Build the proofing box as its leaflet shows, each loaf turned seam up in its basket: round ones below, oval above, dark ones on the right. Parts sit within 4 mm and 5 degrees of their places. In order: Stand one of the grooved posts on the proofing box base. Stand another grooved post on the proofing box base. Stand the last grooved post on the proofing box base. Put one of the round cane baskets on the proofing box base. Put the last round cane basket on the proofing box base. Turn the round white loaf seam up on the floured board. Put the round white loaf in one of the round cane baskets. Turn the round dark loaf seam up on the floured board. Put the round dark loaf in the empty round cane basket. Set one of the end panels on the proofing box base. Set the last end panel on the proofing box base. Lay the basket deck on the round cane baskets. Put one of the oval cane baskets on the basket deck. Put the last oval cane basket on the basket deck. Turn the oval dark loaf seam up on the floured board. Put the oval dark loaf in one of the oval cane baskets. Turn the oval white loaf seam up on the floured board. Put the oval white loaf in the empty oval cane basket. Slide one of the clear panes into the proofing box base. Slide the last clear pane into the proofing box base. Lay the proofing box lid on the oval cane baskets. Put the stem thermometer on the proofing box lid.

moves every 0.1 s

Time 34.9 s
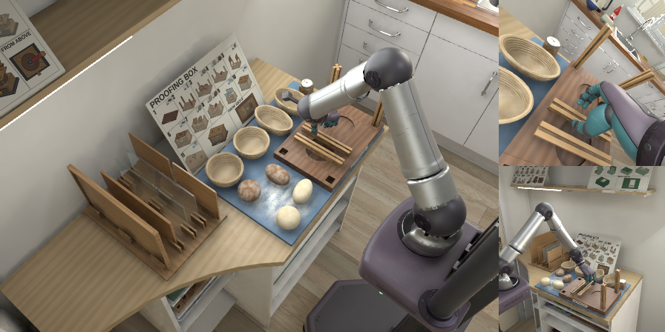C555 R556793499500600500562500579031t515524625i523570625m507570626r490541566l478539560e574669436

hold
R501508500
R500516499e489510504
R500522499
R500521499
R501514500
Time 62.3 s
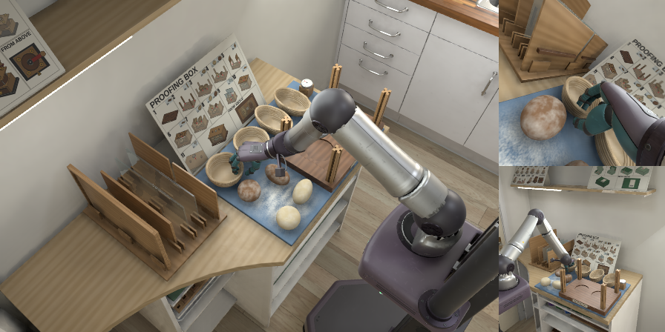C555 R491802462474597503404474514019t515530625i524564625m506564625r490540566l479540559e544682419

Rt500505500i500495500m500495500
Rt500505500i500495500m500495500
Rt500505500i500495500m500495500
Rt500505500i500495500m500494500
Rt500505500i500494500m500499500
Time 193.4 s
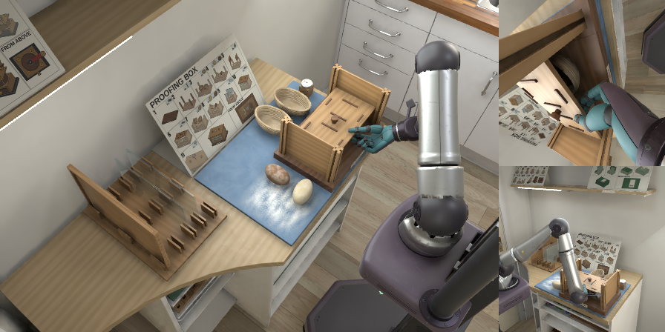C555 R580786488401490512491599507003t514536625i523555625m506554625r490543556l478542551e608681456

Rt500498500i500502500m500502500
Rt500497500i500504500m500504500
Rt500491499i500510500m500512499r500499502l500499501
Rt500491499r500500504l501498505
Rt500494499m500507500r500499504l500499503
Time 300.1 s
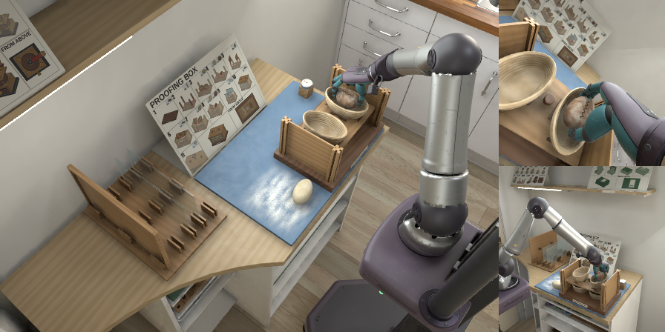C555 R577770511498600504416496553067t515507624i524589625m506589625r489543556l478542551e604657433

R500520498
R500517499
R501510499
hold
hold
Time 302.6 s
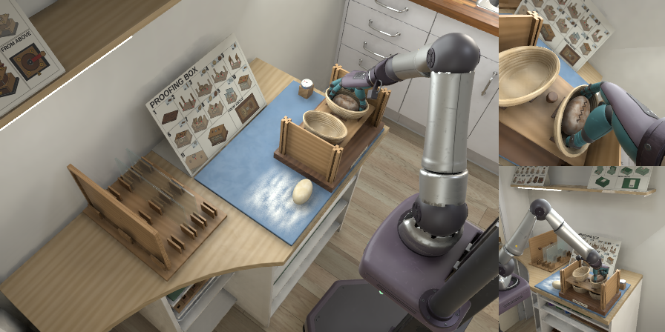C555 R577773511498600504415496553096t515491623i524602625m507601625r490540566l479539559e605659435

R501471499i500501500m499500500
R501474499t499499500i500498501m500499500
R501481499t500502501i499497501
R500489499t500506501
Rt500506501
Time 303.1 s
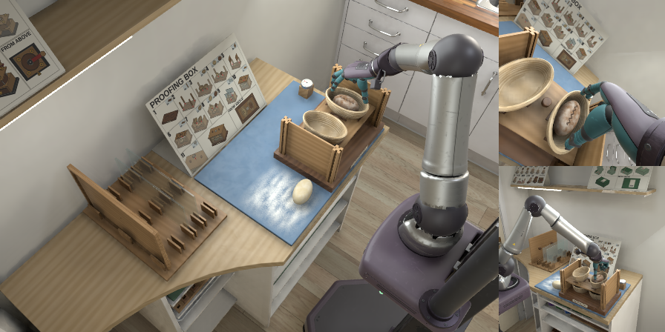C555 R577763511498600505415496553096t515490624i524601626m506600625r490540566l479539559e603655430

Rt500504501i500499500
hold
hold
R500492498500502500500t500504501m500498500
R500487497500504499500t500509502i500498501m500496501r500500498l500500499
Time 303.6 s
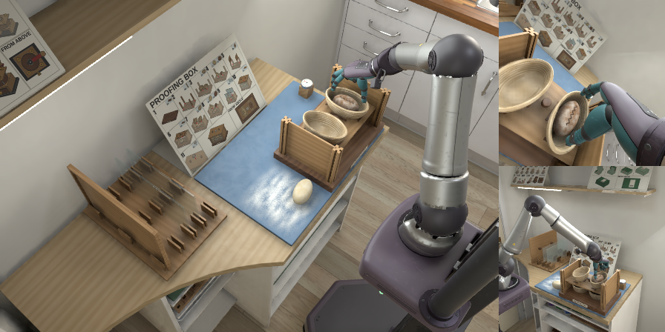C555 R577763511498600504415496553091t515494624i523599626m506600625r490540566l479539559e603655430

R499488496500507499500t500502500i500499500m500498500r500500499l501500500
R499495496500508499500t500505500i500497500m500497500r500500499l500500499
R499504497500506499500t500508501i500495501m500495500r500500497l501500497e500498497
R500509498t500496499i500501499m500501500r500500501l500500501
R500508498m500503500
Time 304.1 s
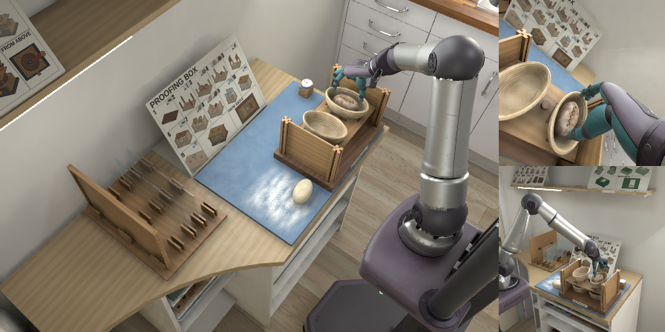C555 R577761510500600504420497560076t515503626i523595627m506595625r490540563l479539557e602653427

R501504499500501500500r500500502l500500502
Rr500500501
hold
hold
R501508499
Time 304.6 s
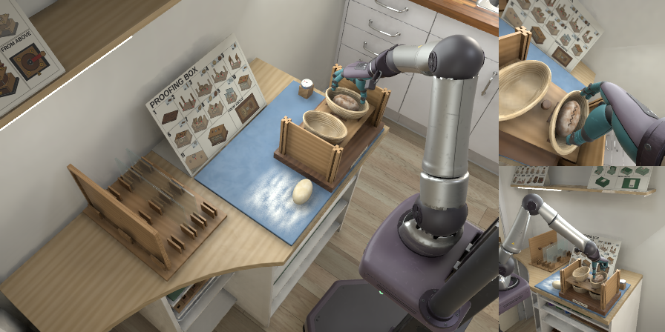C555 R577763510500600504421497561088t515495624i523598625m506598625r490540566l479539560e602654427

R501517499
R501525498
R501527499
R500526498
R501522499
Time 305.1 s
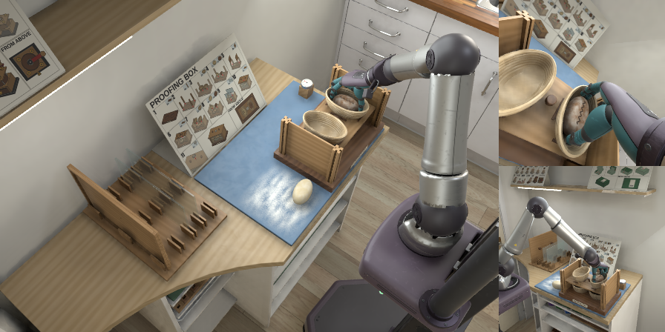C555 R577773510500600504421498561088t515495624i523598625m506598625r490540566l479539560e603657433

R500515498
hold
hold
hold
Rt502499500i500499501
hold
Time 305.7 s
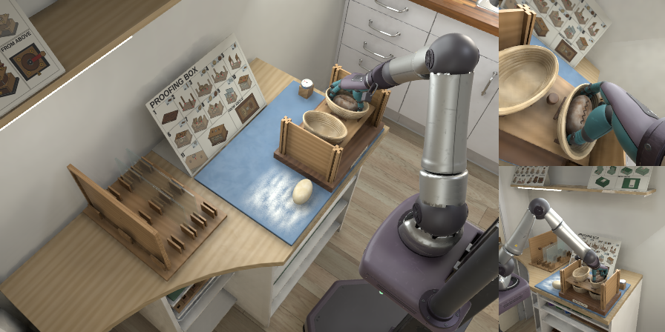C555 R577775510500600505421497561088t514496624i524599625m506598625r490540566l479539560e604659435

Rt502504501i500495501m500498500
Rt501510501i500493500m500495500r500500497l500501498
Rt501514502i500492501m500493500l501500497
Rr500500497l501500497
Rt501514501i499492501m500492500r500500497l501501498
Rr500500497l501500498
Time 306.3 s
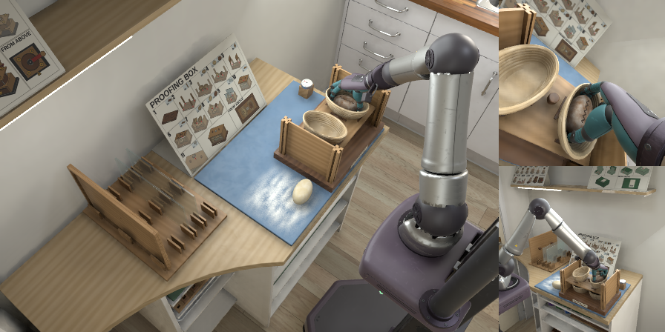C555 R577775510500600504421497561081t514500625i523596625m506596625r490540561l479540556e604659435

Rr500500497l500500498
hold
Rt501511501r500501497l500500498
Rt501512501i500492501m500493501l500501498
hold
Rm500493500r500501498l500501498
R501498499
R501493499
R501491499t500511500m500495500r499501499l500501499
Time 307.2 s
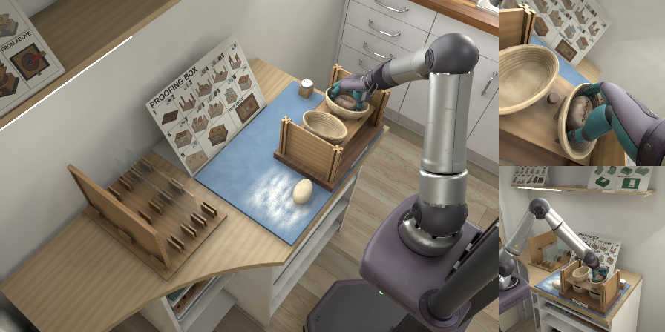C555 R577775510500600504421498561075t514502625i524593626m506592625r490542556l478541551e604659435

hold
R500495499
R500496499t500511500i500493500m500494500r500501500
hold
hold
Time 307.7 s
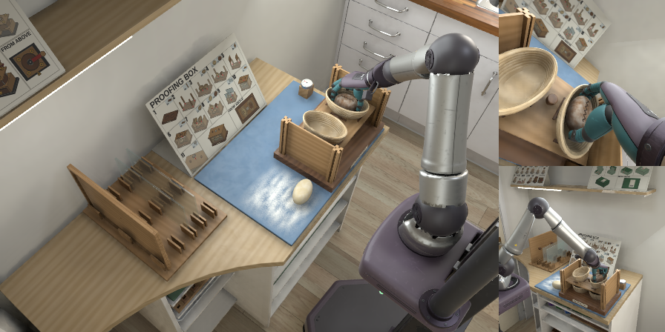C555 R577773510500600504421497561073t514504625i524592626m506591626r490543556l478542551e603658434

hold
hold
R501504501500502501500t501512500i499492500m500495499
R502508503500503501500e506505507
R502508503
hold
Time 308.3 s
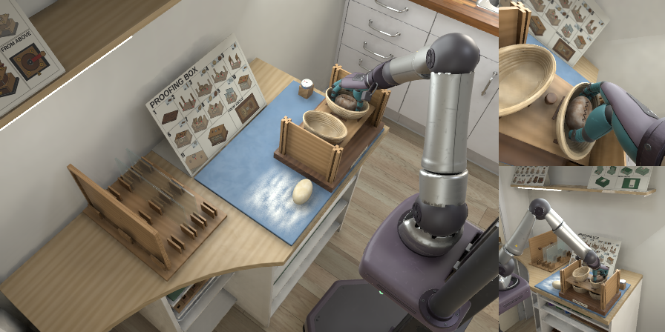C555 R577775511499600504422497563071t514504625i524591625m506590625r490543556l478542551e604659435

hold
R500499499
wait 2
Rt500506500i499497500m500498500
Rt500499500i500501500m500501500
Rt500498500i500502500m500502500
Rt500496500i500504500m500504500
Rt500491500i500507500m500510500r500499502l500499501
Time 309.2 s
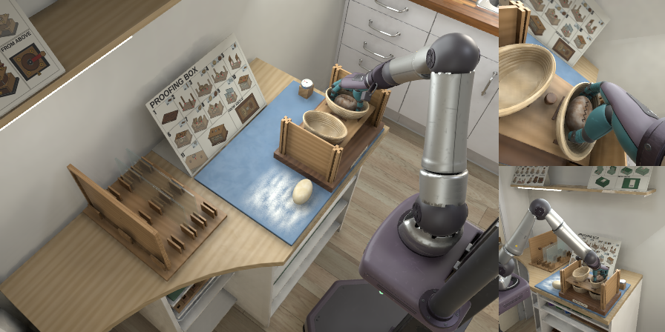C555 R577776511499600504422497563076t514501625i524593625m506591625r490543556l478542551e604659436

Rt501491500i500507500r500500504l501498505
Rt501495500m500508500r500499504l500499504
Rm500507499r500498506l501498504
Rt501495498m500507499r500498505l501499504
Rt502494498m500508499r500499504l501499504
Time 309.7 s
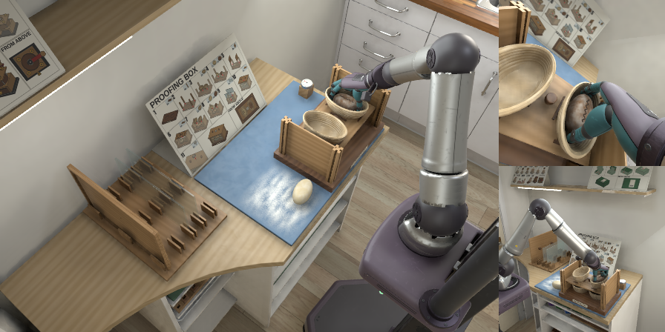C555 R577775511499600504422497563086t514498625i524600625m506598626r490540564l479539557e605659435

Ri499499500
R501499499t502493498r500500502
Rt502492499m500507499l500500501
hold
R501495498t501491498m500508498
R501487498t501489497
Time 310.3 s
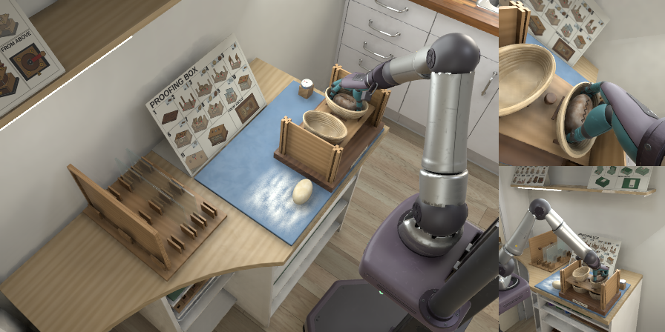C555 R577775511499600504422497563087t515498626i524600625m506599626r490540566l479539560e604659435

R501479498i500499501
R500472498t501490498
R501472499m500499500
R500474499t500498499m500495501
R501481499t500503500i500500499m500494501
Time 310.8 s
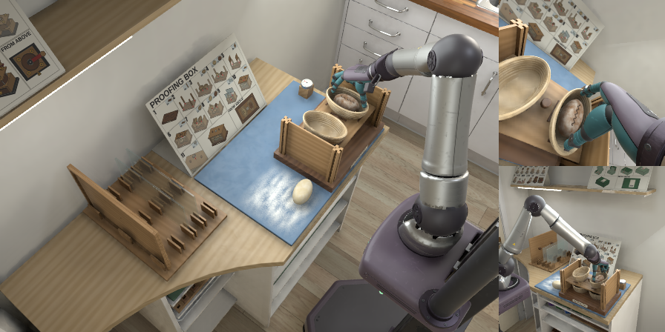C555 R578766511499600504422497563096t516487623i524599626m506604624r490540566l479539560e603655429

R500488499t499506502
Rt499506502
Ri500501500
hold
hold
R496496490t500511500i500487500m500487500
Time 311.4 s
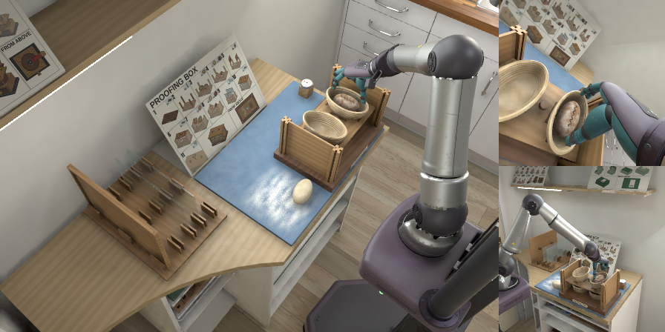C555 R577763511499600504422497563091t515493625i524600625m506600625r490540566l479539560e602654428

R490493481500500501500
R483487467500500502500t500510499m500495500
R477483458500499503500t500502499i500498500m500497500
R472481450500498504500i500499500m500498500
R469481446500497504500t500501500i500500501m500498500
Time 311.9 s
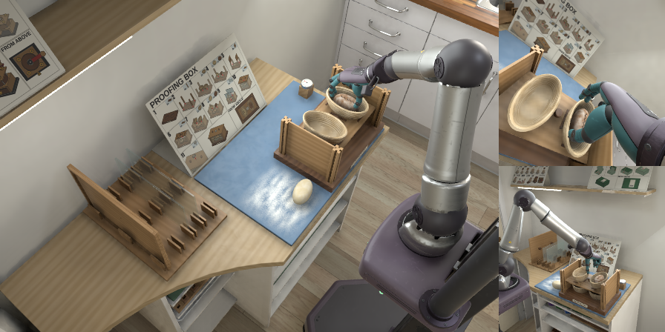C555 R571758499496600504422495562068t515505624i524587625m506588625r490540566l479539560e602648417

R467482444500496505500i500501500
R465484444499495505500i500501500
R464489444500493505500i500500499
R462495445500492504500
R460504446501491501500
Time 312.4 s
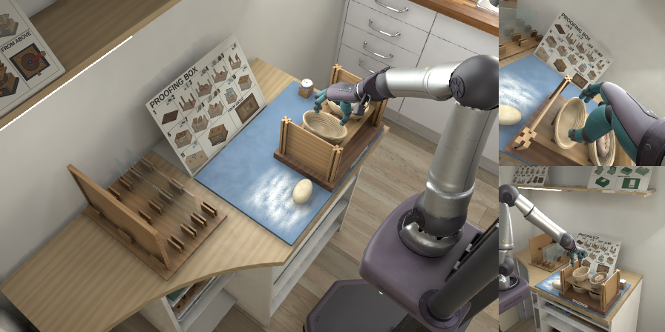C555 R556752476490599504418489556066t515506624i524587625m506588625r490540566l479539560e603643400

R459511448501491499500
R461521450501492498500
R465530454500493497500e495502510
R473541459500494496500e489506524
R482549465499496496500e479509533
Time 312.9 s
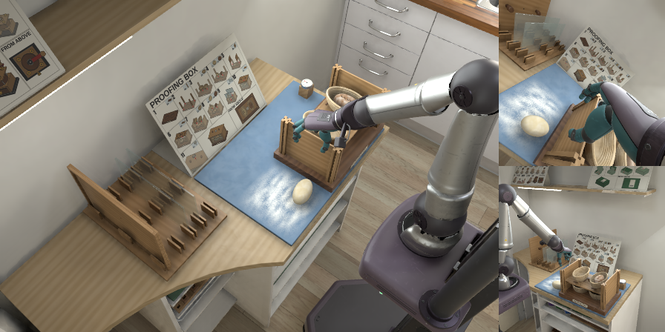C555 R541761456492600504412491547066t515506624i524587625m506588625r490540566l479539560e601643399

R490557470498498496500e465514537
R497561475497500495500e453520538
R501560481497501495500
R503556486498502496500
R504545491
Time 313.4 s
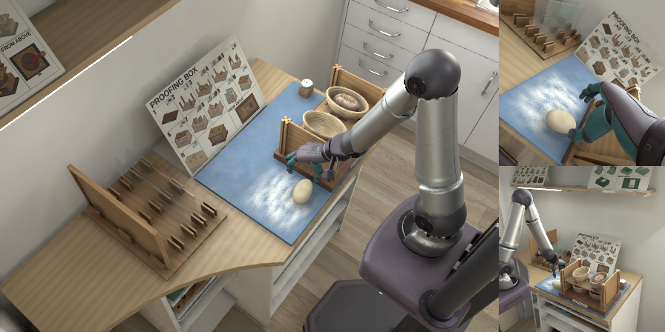C555 R538785445498600500411498546066t515506624i524587625m506588625r490540566l479539560e584651414

R503534495500501498500
R503520497
R502510499
hold
hold
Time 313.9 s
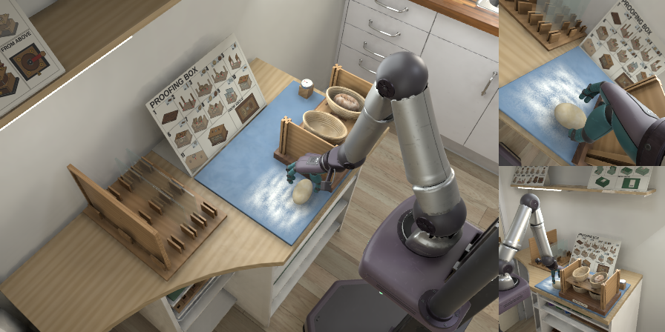C555 R539794444500600500412500547066t515506624i524587625m506588625r490540566l479539560e574657419

hold
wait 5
R501507501
R501514501
R501521501
R502523500
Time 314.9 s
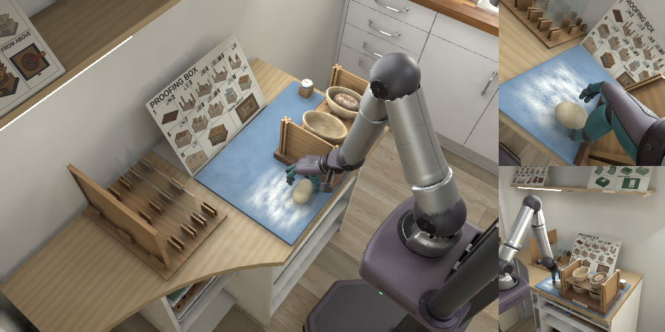C555 R539798444500600500412500547066t515506624i524587625m506588625r490540566l479539560e571660422

R502522500
R502519499
R501512500
hold
hold
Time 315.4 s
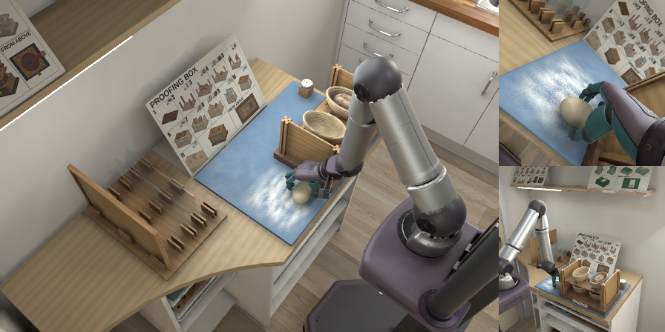C555 R539805444500600500412500547066t515506624i524587625m506588625r490540566l479539560e565666426

hold
hold
Rt500513500i500487500m500488500
hold
Rt500512500i500487500m500488500
Rt500501500i500499500m500500499
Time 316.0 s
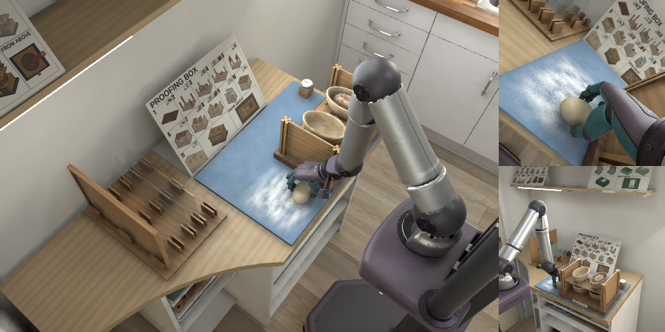C555 R539805445500600500412500547051t515513624i524579625m506579625r490540566l479539560e565666426

R502500499t500506499i499498500m500499499r500500499l500501499
Rt501511499i499497500m500497499r500500497l501500497
R501495498500499500500t501512498i499494499m500495499
R499486497500496500500t501513498i500492499m500493499r500500497l501501497
R496478493500489501500i500491499m500492499r500500497l501501497
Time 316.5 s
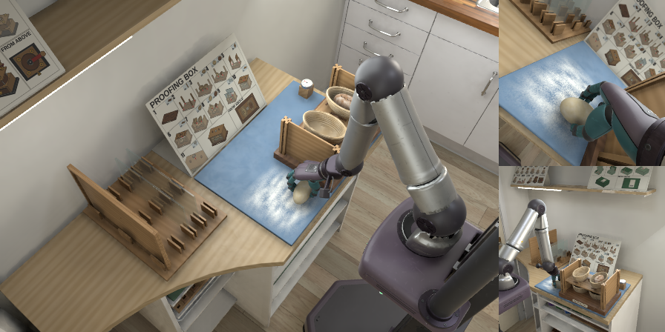C555 R539803444500600500410500544047t515516624i524578625m507578625r490540563l479540556e566665425

R493475489500480501500
R491476485500472501500t501512499r500500497l500500498
R489480484500468500500l500500498
R488485483500466500500r500501497l500500498e522493505
R488491482500465500500e513498506
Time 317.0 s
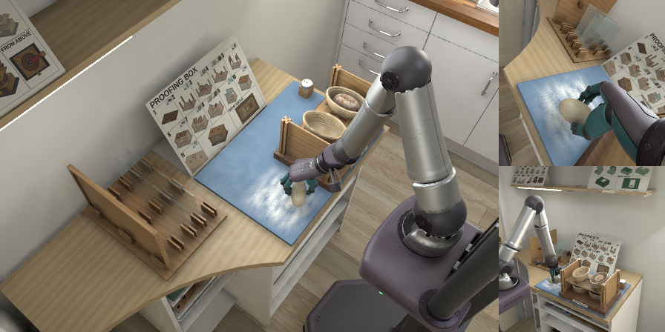C555 R535795437500600500400500506040t516519624i524575625m507575625r490541559l479540553e578658425

R488495481500464500500t500513498i499492499m499493499r500501498l500501499
R488497480500464500500i499491499r500501498l500501499
R489499480500464500500t500512498m500493499
R489500480500464500500r499501499l500501499
R489504480500464500500t501513498i499493499m500495499r499501499
